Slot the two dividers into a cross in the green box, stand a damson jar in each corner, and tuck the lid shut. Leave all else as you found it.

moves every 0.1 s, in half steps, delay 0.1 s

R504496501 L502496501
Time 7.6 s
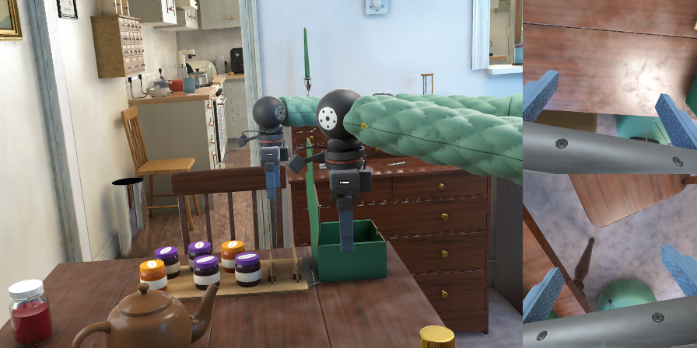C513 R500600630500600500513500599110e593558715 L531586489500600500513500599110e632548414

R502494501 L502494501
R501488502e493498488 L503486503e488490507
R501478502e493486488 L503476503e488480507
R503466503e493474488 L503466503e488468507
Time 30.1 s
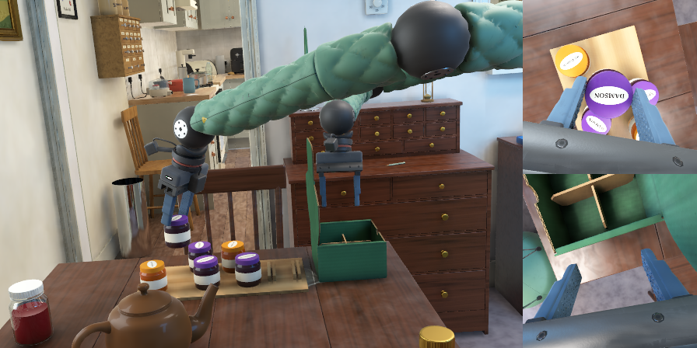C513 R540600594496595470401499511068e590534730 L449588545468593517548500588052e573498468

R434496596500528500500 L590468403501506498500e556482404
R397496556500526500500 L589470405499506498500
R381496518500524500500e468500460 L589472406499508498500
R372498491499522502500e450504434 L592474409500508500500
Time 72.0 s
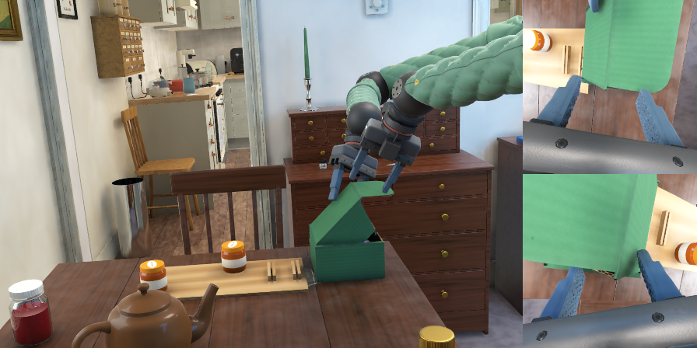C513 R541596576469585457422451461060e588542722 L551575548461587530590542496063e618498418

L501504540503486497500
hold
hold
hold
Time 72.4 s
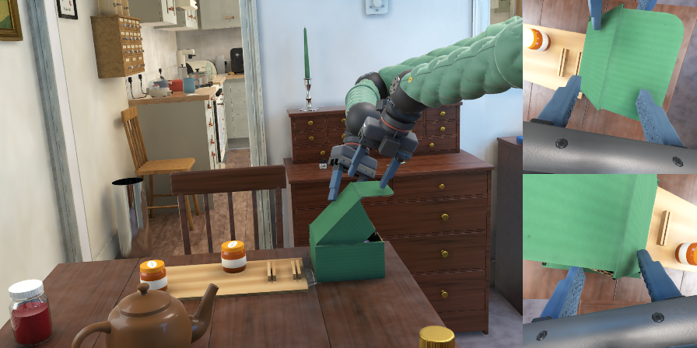C513 R541596576469585457422451461060e587542722 L551576552460587529591541502063e613498421

hold
hold
hold
L501518502
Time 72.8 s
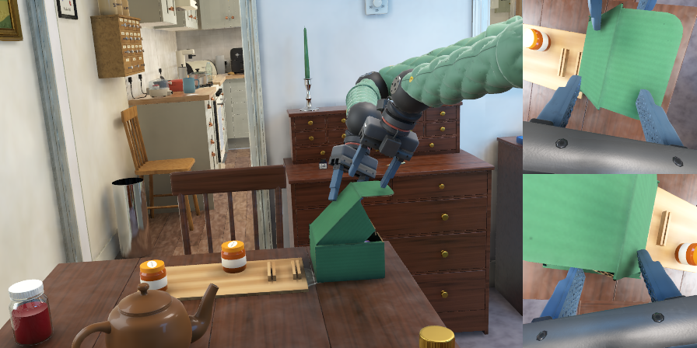C513 R541596576469585457422451461060e587542722 L551575553460587529591541502063e613498421

L504540501
L506550502
L506550502e485524510
L499546502499500504500e483520510
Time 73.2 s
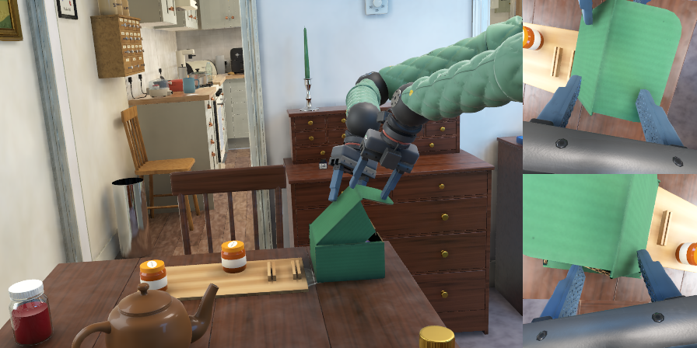C513 R541596576469585457422451461060e588542722 L551585553460587529591541502063e612503422

L489542501500500508500
L481538501499500504500
L477532502
L481530501499500496500
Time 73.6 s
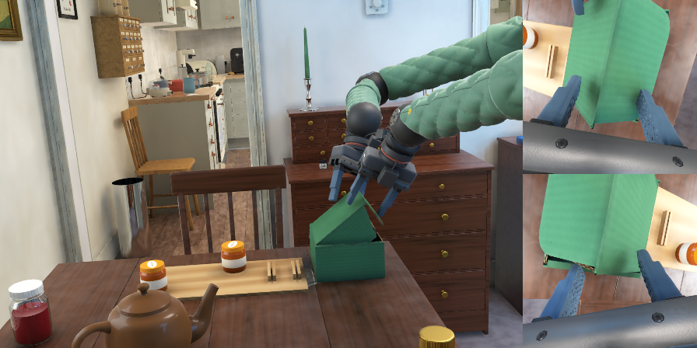C513 R541596576469585457422451461060e587542722 L548593552458586529590543502063e610507423

R501496504499500502510 L489532501
R492482523 L498530501500500500500
R480466542500502500500 L506528502499500504504
R473454559502506492500 L510522503496500499500
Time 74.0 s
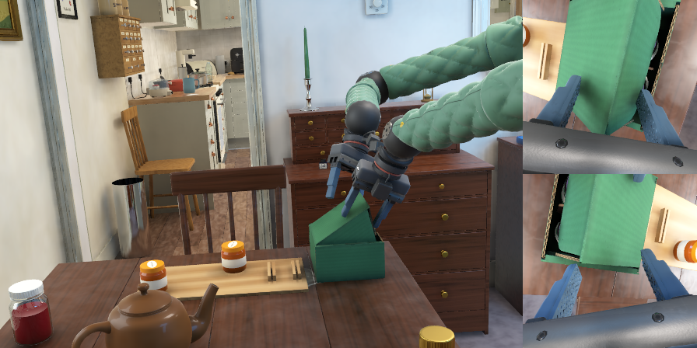C513 R539593580468585457422451461070e589540725 L546599552459587528591542502064e609510425

R475456566504512487500 L513514504494498492500
R480464557505518481500e501462517 L515504506489496480500
R486472548507522475500 L519498505485494471500
R491476541510524474500 L521494506484494467500e450464544
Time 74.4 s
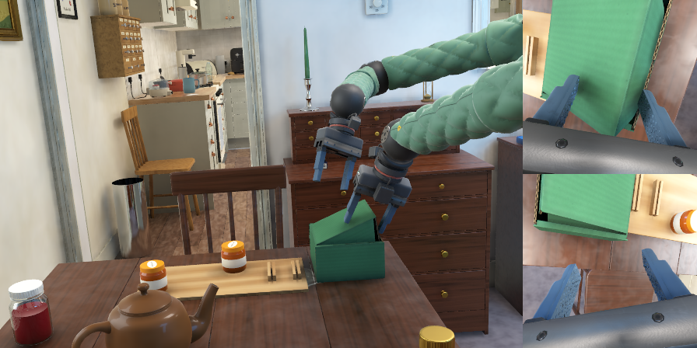C513 R534586591475590464412463469070e590532730 L549601553469593521595532502068e604508429

R493478540510524474500 L524498505485496465500e453472543
R491476539510526474500e493492494 L526500503483498464503e454480545
R491474539510526474500e490482491 L526506503483498464500e456490546
R494478538510524474500 L526510503483498472500
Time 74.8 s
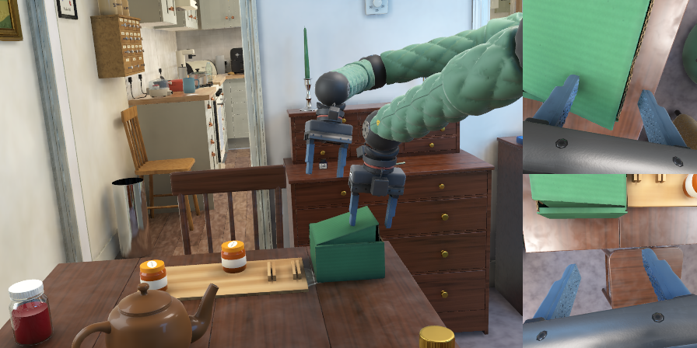C513 R532582599487595473403482484070e589528730 L553602553492599510600508502071e596502436

R494476538510522474500 L520514502484500483500
R495482532508518479500 L518518501488500492500
R497484524506514485500 L516520500490500497500
R500490515505508491500 L512520501
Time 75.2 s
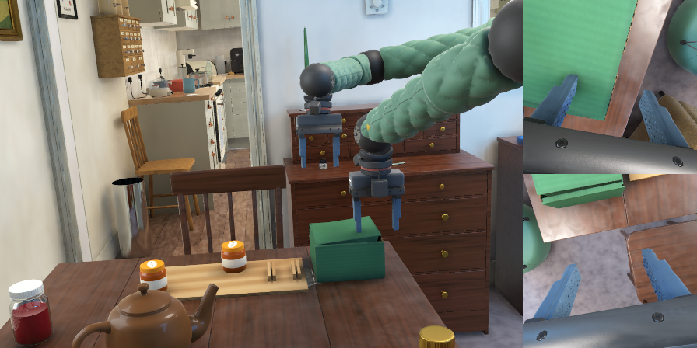C513 R530578606499598479400498497070e588524730 L557606553500600501600500502071e591503441

R501494504501504496500 L508516500
L504510501
L504504501
L504502501
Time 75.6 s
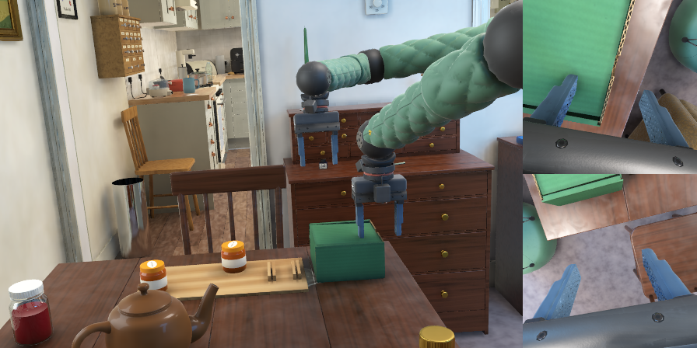C513 R530578606500598480400500498070e588524730 L557608553499600500600501502071e591504442

hold
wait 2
R504498501500500500540 L502474501
Re496508493 L501444496501500498539e503474497
L488422476e518460482
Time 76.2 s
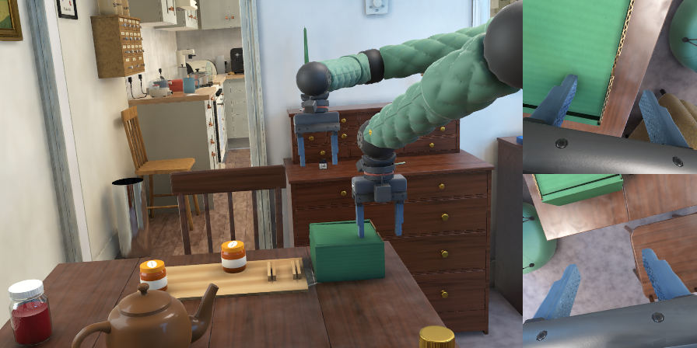C513 R530578606500598480400500498070e588524730 L557605553499600500600501502071e592501441

L478422454
L468426437
L466436428
L462440427
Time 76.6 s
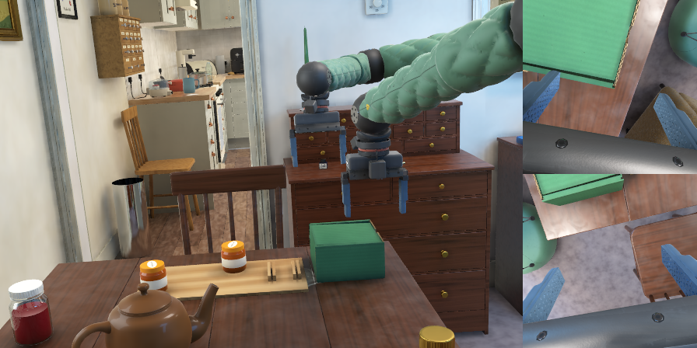C513 R530578606500598480400500498110e588523730 L552590543500600500600500502110e601494431

L462440429e538480469
L468450443e526482480
R501496502 L479464463
L491480481
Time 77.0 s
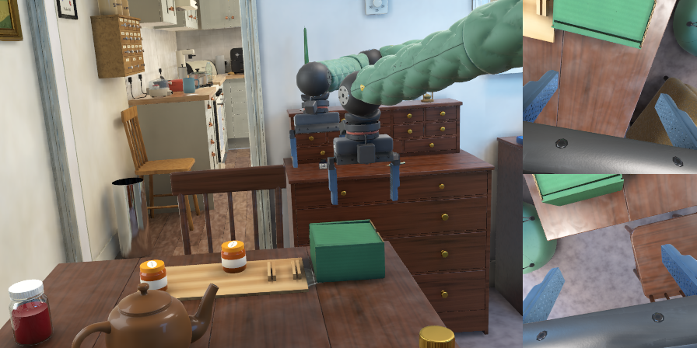C513 R530578606500598480400500498110e588524730 L545580530500600501600500502110e609490425

hold
hold
hold
L501496502
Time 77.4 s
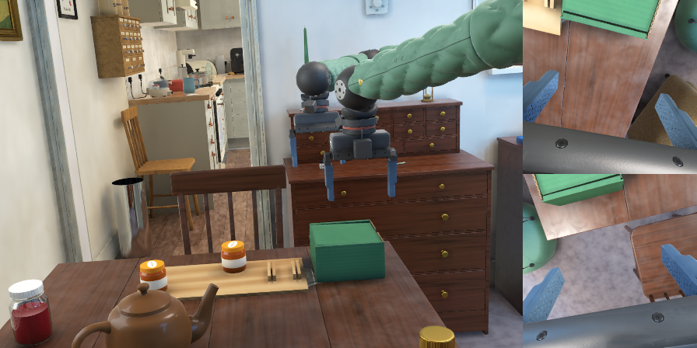C513 R530578606500598480400500498110e588524730 L544578528500600500600500502110e610490424

hold
hold
hold
hold
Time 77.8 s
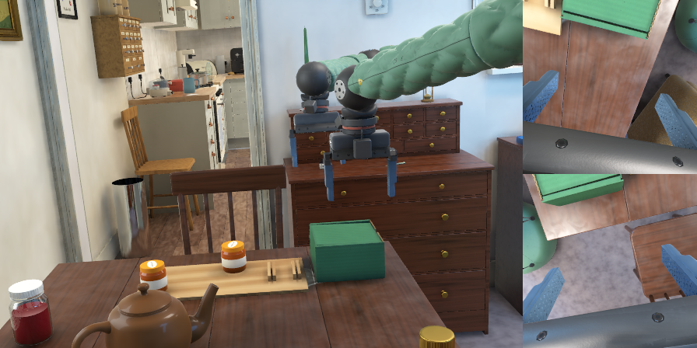C513 R530578606500598480400500498110e588524730 L544578528500600500600500502110e610490424

hold
hold
hold
hold
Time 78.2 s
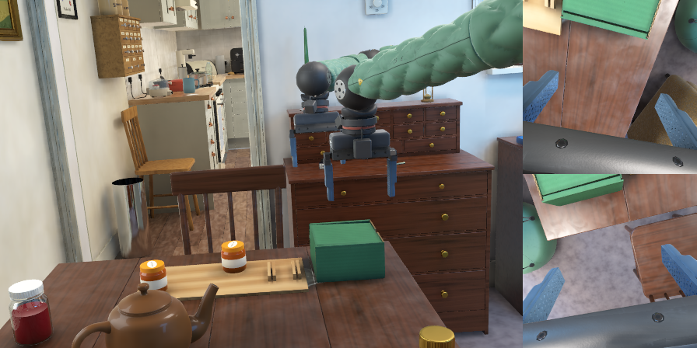C513 R530578606500598480400500498110e588524730 L544578528500600500600500502110e610490424

done
